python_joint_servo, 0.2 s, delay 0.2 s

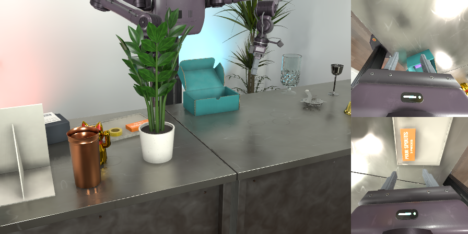R joints 100 45 -116 78 -72 11 16, 555 -316 130, 0 1 -100, -96 -29 0, 70. L joints 101 57 -110 106 -69 10 17, 464 223 151, 0 -21 -98, 85 -52 11, 60. Torso joints 864. Base. Camera 1971 -788 603, -87 35 -36, 38 92 -1
right.servo_j([1.741, 0.782, -2.024, 1.354, -1.263, 0.195, 0.280])
right.gripper.move(0.070)
left.servo_j([1.755, 0.998, -1.918, 1.853, -1.199, 0.181, 0.302])
left.gripper.move(0.060)
torso.move(0.864)
base.move(0.000, 0.000, 0.000)

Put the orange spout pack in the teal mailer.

right.servo_j([1.739, 0.793, -2.083, 1.195, -1.240, 0.245, 0.181])
left.servo_j([1.754, 0.999, -1.919, 1.853, -1.198, 0.179, 0.301])
